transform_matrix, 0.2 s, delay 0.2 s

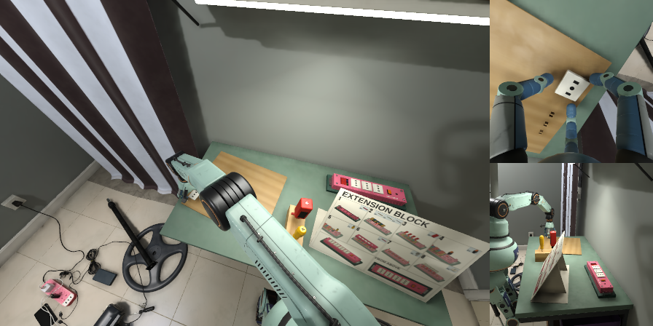R 352 586 30, 1 1 -100, 21 98 1, 64, tips 0 -40 146, 35 20 146, -35 20 147. Base. Camera 40 231 803, 58 17 -79, 29 -96 0
matrix: -0.978 0.206 0.007 0.352 0.206 0.978 0.009 0.586 -0.005 0.010 -1.000 0.030; gripper: 0.064; thumb: 0.000 -0.040 0.146; index: 0.035 0.020 0.146; middle: -0.035 0.020 0.147
base: 0.000 0.000 0.000

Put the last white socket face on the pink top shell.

matrix: -0.979 0.206 0.009 0.352 0.206 0.978 0.010 0.587 -0.006 0.012 -1.000 0.023; gripper: 0.063; thumb: 0.000 -0.038 0.146; index: 0.033 0.019 0.146; middle: -0.033 0.019 0.147
